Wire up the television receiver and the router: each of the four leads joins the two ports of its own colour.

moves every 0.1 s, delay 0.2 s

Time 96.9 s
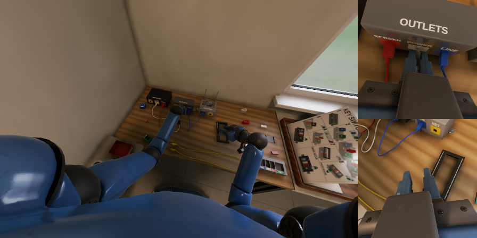C554 R566659350468567567590500543025e556654245 L506686414519571567596500472010e465641300

hold
L501499504
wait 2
L502499506
L503499508
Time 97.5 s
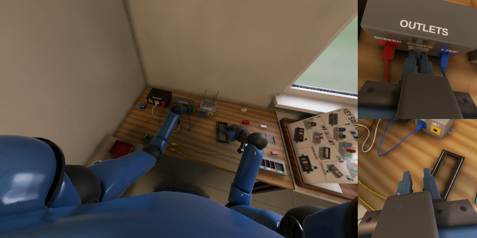C554 R566659350468567567590500543025e556654245 L506686415519572567596500472010e465640301

L504499511
L504499514
L504499513
hold
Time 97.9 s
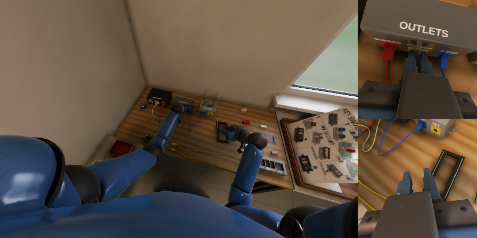C554 R566659351468567567590500543025e556654246 L507686416519572566596500472010e466639304

hold
hold
L501499504
L500499500
L500499499
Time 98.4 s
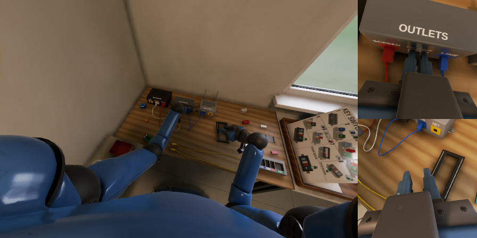C554 R566659351468567567590500543025e556654245 L507687417519572566596500473010e466639304

L501499498
hold
hold
hold
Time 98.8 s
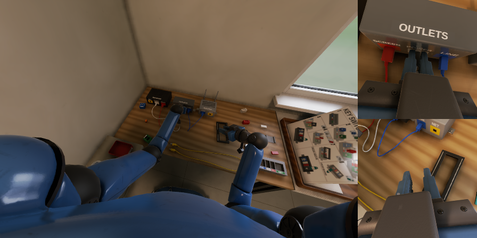C554 R566660350468567567590500543025e556654244 L506687415519571568596500473010e465640301

L500499499500500500513
L500497499500500500514
L499490493
L496481484499498500500
L492478472496492499500
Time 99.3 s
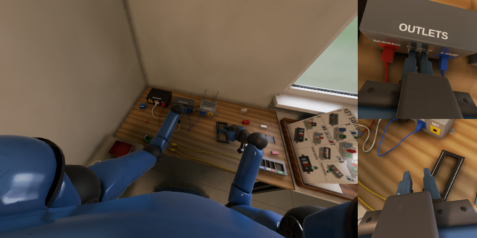C554 R566660350468567567590500543025e556654244 L506687415519571568596500473010e465640301

L490481463492485499500
L488491454486476497500
L486500448482467494500
L486505445481463491500
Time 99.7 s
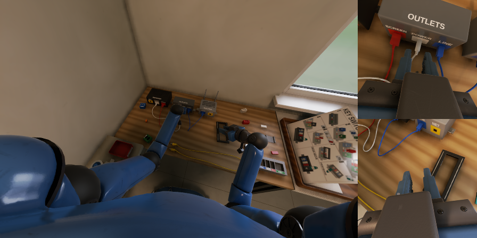C554 R566659350468567567590500543025e556654245 L503678405512575565599498484024e464644294

L485507443482463489503
L484508441483463486500
L485507440485463483500
L486507441488464482500
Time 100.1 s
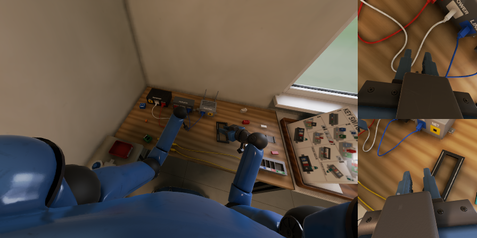C554 R566660350468567567590500543025e555654244 L497679381494590543592488537024e463647287

L487507443491467482500
L489507449494471483500
L491506457497475485500
L493505466498481489500
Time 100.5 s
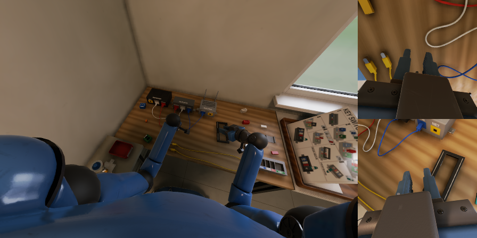C554 R566660350468567567590500543025e556654244 L491682355502597525555478581027e456652273

L495503475499486492500
L497502487500492495500
hold
L500500500
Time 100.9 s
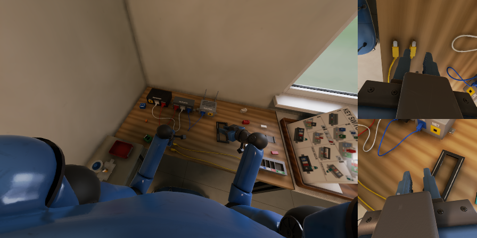C554 R566659350468567567590500543025e556654245 L487684340512596524524474593027e448654258

hold
L500500500499500501500
L500503501496500502500
L500506503493500504500
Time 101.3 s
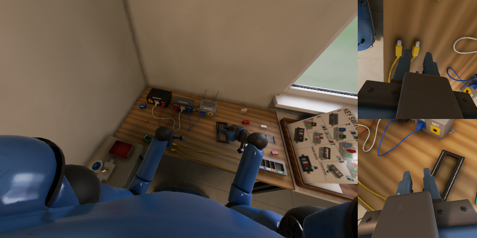C554 R566660350468567567590500543025e556654244 L487684339513596525521473594027e447654256

L500510504490500505500
L500512505488500506500
L499514505488500506500
L499516504490500505500
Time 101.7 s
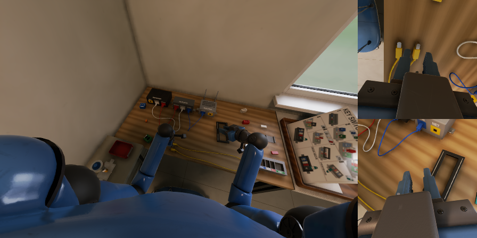C554 R566659350468567567590500543025e556654244 L487688340507599512522486597027e451653265

L500516501494500503500
L500514500
L500508500
L500502500500500500500
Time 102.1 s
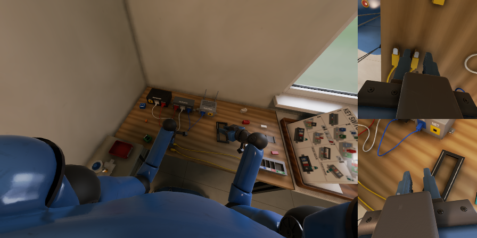C554 R566660350468567567590500543025e556654244 L487694341500600500523500597027e454653270

hold
L500500500500500500473
hold
hold
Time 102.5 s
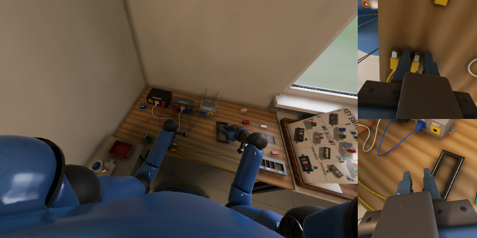C554 R566660350468567567590500543025e556654244 L487696342500600500523500597027e454653271

hold
hold
hold
hold
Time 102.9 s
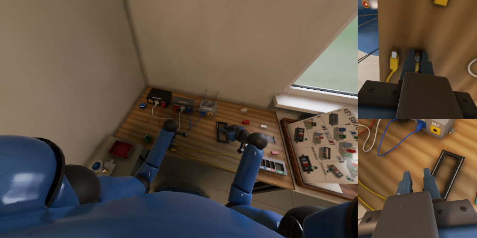C554 R566660350468567567590500543025e556654244 L487696342500600500523500597012e454653271

hold
R490501504498503504500 L501486501504501499500
R479502509497507508500 L502473503509505498500
R471503513496511511500 L505466512514516499500
R465504516496514515500 L509464523518527501500
R458505518496516518500 L514468531522536501500
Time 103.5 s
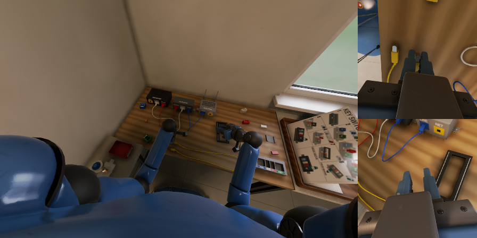C554 R560660353467566567593509536025e555654244 L487689343502600509529491595012e453653269

R454506520496517520500 L518475536524540500500
R453505520498517520500 L523480538525539493500
R454505519499517520500 L529484538524536484500
R458505517500516519500 L532489536516533478500
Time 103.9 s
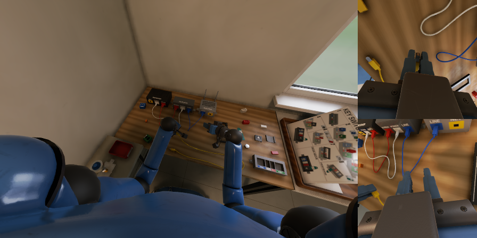C554 R541663362467561572592537512025e554654244 L495676357516591537573463558012e453653269

R464504515502514516500 L533491535506531477500
R472504512502511512500 L531493533498530481500
R480503509501508509500 L528495528492529486500
R490501504501504505500 L524496522490527491500
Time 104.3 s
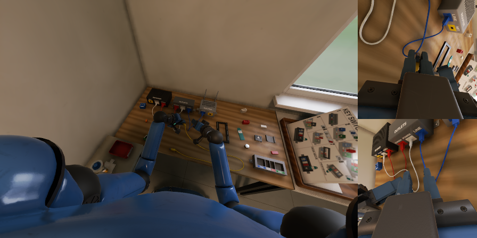C554 R524665369469552580580559492025e553654245 L509671373561572534573433511012e453652276

R497500501 L519496517491523495500
L513496512494518497500
L509496507495513498500
L505498503
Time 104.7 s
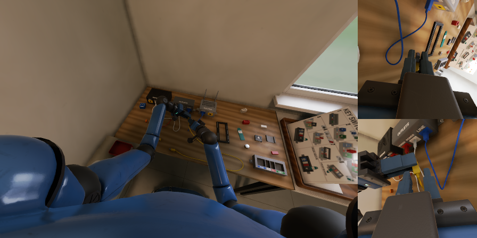C554 R520666370470549582576564489025e552654245 L519669382576565497565424494012e457640303

hold
L500500499500500500500
hold
R500500500
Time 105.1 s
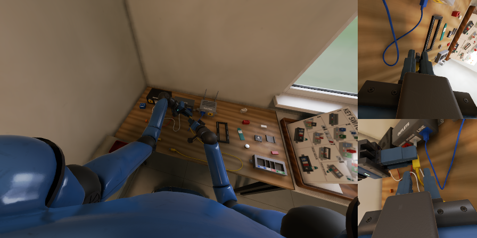C554 R520666371470549582576564489025e552654246 L521669383576564489563423491012e459634312

R499502503
R498504507
R496505511
R495506512
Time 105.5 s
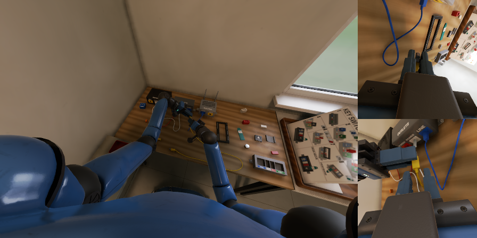C554 R520666372470549582576564489025e552654246 L521669383576564489563423491012e459634312

R496506510
R497505508
R498503504500499500500
hold
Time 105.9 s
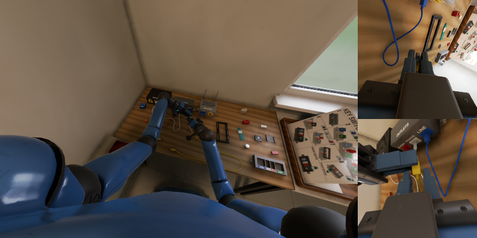C554 R518669376470549582576564489025e551653251 L521669383576564489563423491012e459634312

hold
R501499500500500500475
hold
hold
hold
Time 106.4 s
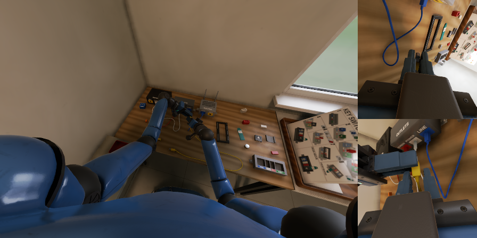C554 R518670377470549581576564490025e551653252 L521669383576564489563423491012e459634312

hold
hold
L499499500500501500513
hold
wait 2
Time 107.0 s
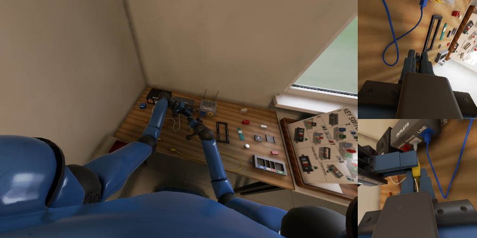C554 R518669377470549582576564489014e551653252 L521669383576564489563423491012e459634312

L494495501
L484486504
L478481504
L479482502
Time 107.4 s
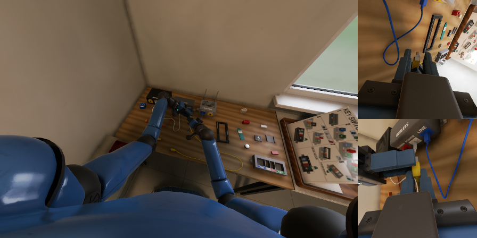C554 R518670377470549581576564489014e551653252 L519668383576564488563423490025e459634312

R505502501500501498500 L486488500
R514506503499502493500
R524511506498503488500 L500499500
R533514509497503484500
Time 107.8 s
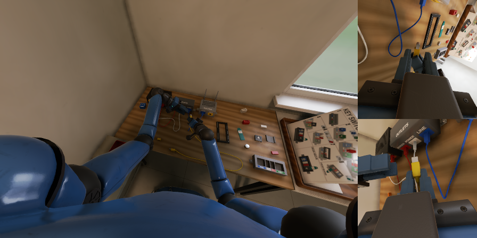C554 R519670377471550582577563489014e551653252 L511661385576564488563423490025e455633313

R539517510496504481500
R544520511496505479500
R545521511495505478500
R545521511495505478500
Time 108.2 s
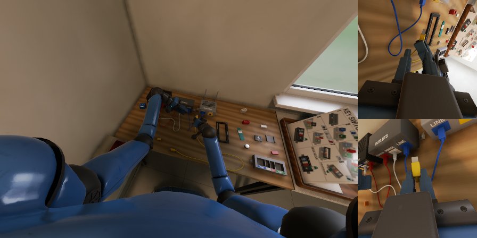C554 R532676381487558580588543483014e551652255 L511661385576564488563423490025e455633313

R541519512495505480500
R534516512496504484500
R523512512497503489500
R514509513499501494500
